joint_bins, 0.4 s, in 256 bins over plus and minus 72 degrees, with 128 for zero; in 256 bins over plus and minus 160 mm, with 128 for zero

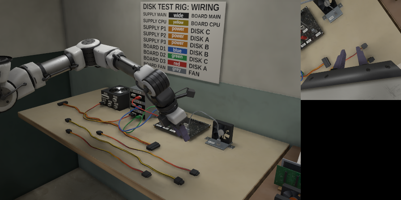R joints -5 104 96 103 -75 -77 96, 683 -396 123, 44 -14 -88, -30 -95 0, 33. Torso joints 652. Base. Camera 29 -907 549, 66 67 -34, 71 -70 0

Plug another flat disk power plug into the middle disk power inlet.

115 123 132 141 144 160 163 75 128 128 128 128
